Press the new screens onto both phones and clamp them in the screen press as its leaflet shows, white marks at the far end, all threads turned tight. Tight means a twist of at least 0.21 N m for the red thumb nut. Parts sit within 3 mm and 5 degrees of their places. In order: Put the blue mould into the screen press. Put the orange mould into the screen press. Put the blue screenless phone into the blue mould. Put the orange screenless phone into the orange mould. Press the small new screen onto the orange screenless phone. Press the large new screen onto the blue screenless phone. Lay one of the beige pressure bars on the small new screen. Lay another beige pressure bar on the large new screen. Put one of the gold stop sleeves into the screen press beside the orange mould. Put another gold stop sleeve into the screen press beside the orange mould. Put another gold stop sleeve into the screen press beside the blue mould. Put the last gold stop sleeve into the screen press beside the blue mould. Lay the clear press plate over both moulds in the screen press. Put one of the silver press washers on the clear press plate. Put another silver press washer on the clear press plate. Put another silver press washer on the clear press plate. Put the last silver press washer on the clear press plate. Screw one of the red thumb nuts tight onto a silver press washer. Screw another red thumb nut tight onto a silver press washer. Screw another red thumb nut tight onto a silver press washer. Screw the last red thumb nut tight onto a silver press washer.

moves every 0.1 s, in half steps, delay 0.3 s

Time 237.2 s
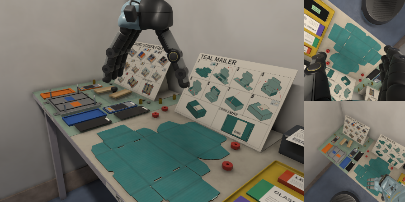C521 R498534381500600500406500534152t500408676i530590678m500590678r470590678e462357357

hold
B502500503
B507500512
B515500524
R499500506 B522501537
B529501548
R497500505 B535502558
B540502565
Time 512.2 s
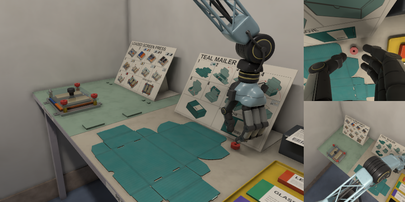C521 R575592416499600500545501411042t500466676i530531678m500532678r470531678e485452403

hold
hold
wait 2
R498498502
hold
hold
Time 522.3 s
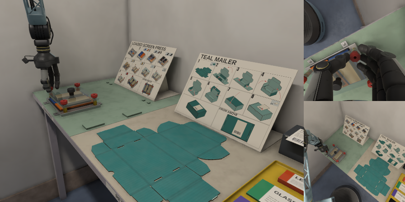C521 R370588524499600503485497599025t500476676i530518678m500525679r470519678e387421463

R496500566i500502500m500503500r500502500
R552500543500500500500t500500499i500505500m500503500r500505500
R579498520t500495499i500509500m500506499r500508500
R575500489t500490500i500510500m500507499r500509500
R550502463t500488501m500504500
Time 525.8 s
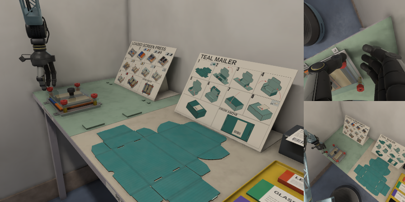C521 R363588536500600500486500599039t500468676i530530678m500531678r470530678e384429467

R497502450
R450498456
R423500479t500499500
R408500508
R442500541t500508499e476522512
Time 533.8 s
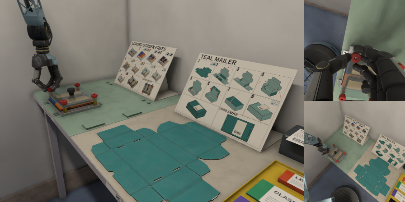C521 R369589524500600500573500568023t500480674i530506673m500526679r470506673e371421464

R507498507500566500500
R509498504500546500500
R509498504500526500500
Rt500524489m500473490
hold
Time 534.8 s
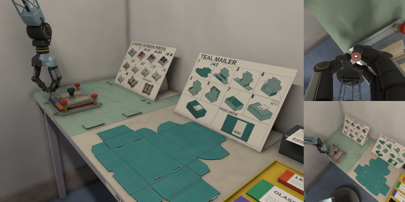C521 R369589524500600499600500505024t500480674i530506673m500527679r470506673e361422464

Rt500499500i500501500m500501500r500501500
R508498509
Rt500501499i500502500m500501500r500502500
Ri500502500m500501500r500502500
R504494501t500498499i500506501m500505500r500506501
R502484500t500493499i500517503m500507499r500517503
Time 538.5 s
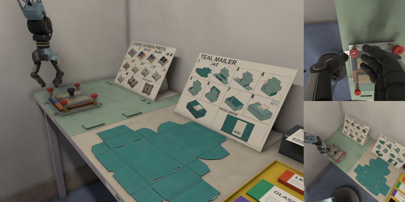C521 R370584525500600500586500552037t500469675i530530678m500530678r470530678e370418462

R500516500
R500510500
hold
R500500498
hold
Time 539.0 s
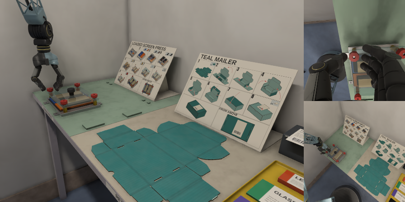C521 R370589525500600500586500552039t500468675i530530678m500530678r470530678e369421464

hold
Rt500501500i500499500m500498500r500499500
Rt500504500i500495500m500495500r500495500
Rt500508500i500492500m500491500r500492500
R500500500500502500500t500510500i500490500m500489500r500489500
Rt500511500i500489500m500488500r500488500
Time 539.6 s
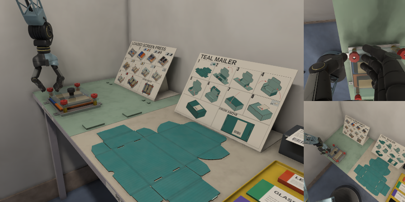C521 R370589525500600500586500552037t500469675i530529678m500529678r470529678e369421464

R500500500500502500500t500503499i500499499m500498499r500499499
Rt500514494i500496498m500492496r500496497
R500502500500502500500t500525488i500492496m500485493r500492495
Rt500528486i500489495m500483493r500489495
Rt500528487i500490496m500479493r500490497
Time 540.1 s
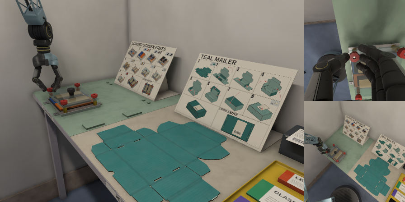C521 R370589525500600500586500550024t500476675i530518676m500524678r470517676e369421464

R505498503500502500500t500525489m500477493
Ri500497500m500476492
R507498505500502500500m500475492
R507498505500504500500t500525489i500498500r500499500
R507498505500518500500r500499500
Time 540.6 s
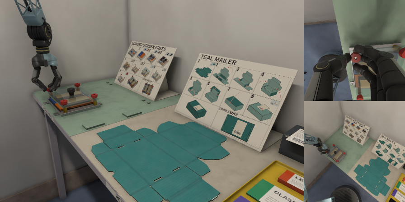C521 R369589525500600500587500549023t500480674i530507672m500526678r470506672e368421464

R507498503500530500500
R507498503500534500500
R507498505500532500500
R509498504500522500500
Rm500473491
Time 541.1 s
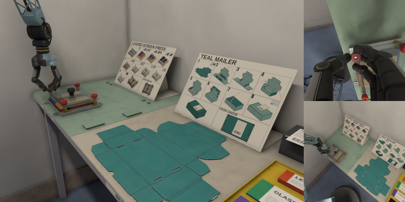C521 R369589525500600500594500535023t500480674i530506672m500526679r470505672e365421464

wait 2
Rt500513495m500486496
Rt500501500m500499500
Rt500499500i500501500m500501500r500501500
hold
Rt500501499i500502500m500502500r500502500
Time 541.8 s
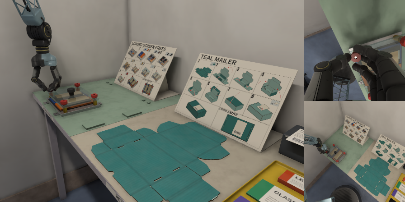C521 R369589525500600500596500528026t500477675i530505672m500527679r470505672e364422464

Ri500502500m500502500r500502500
R503496504t500498499i500506501m500505500r500506501
R500486500t500493499i500517503m500507499r500517503
R488464490t500488500i500522505m500509499r500522505
R471440477t500485500i500523504m500509499r500523504
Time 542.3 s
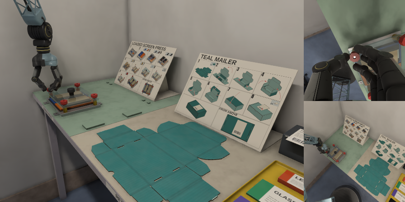C521 R370589525500600500596500526034t500473675i530510673m500530679r470509673e365421464

R462416470t500486501i500519503m500510500r500519503
R462404470t500488501i500516501m500511500r500516501e483420448
R478408482t500489501i500514501m500511500r500515501e494430452
R492424491t500492500i500510500e500448464
R500452500m500504500e500470478
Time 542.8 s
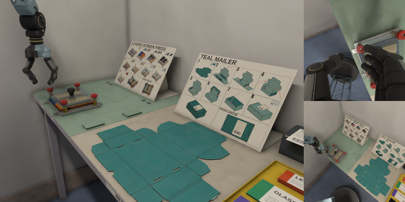C521 R363573520500600501597500526062t500457676i530538678m500543678r470537678e360407456

R500476502i500503500m500501500e500486490
R500492500m500498500e500496498
Re500498500
hold
hold
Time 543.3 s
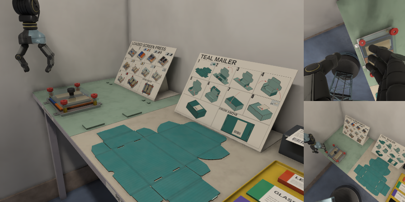C521 R362562519500600500597500526076t500450676i530547678m500549678r470547678e360399450

hold
hold
hold
hold
hold
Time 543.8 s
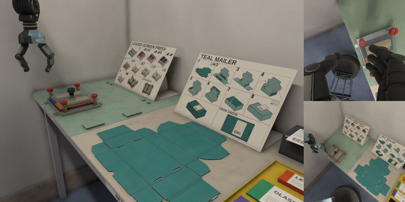C521 R362562519500600500597500526075t500450676i530548678m500548678r470547678e360399450

hold
hold
hold
hold
hold
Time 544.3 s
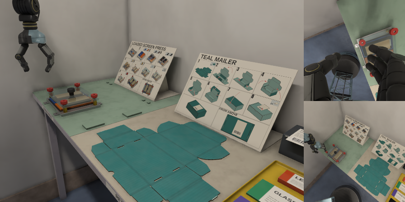C521 R362562519500600500597500526075t500450676i530548678m500548678r470547678e360399450

done
